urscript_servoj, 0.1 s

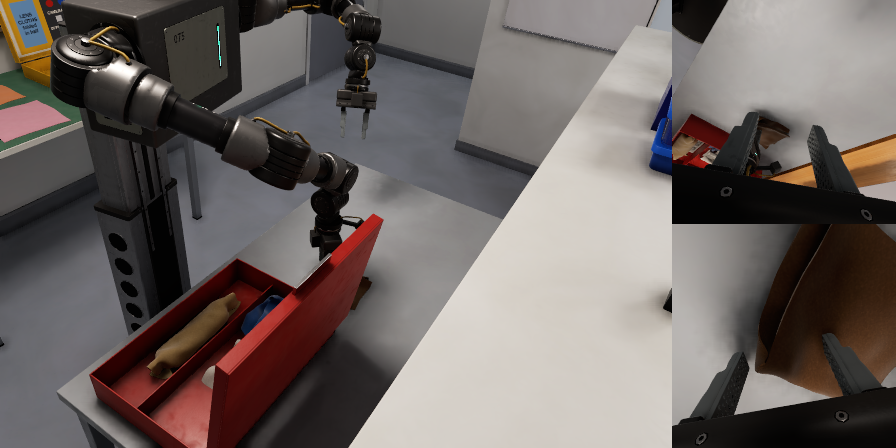R joints 70 -13 -120 64 -61 -10 134, 453 32 25, 4 -4 -100, 59 -81 6, 72. L joints 81 75 -91 129 -61 0 72, 392 340 260, 13 -38 -91, 94 35 -1, 49. Torso joints 888. Base. Camera 802 -933 941, -26 76 -60, 93 37 7
servoj([1.2165, -0.2185, -2.0918, 1.1204, -1.0687, -0.1740, 2.3437]) # right
rq_move(88) # right
servoj([1.4095, 1.3128, -1.5916, 2.2500, -1.0617, -0.0076, 1.2607]) # left
rq_move(142) # left
set_torso([0.888])
set_base([0.000, 0.000, 0.0000])

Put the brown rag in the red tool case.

servoj([1.2083, -0.2221, -2.0964, 1.1049, -1.0622, -0.1729, 2.3348]) # right
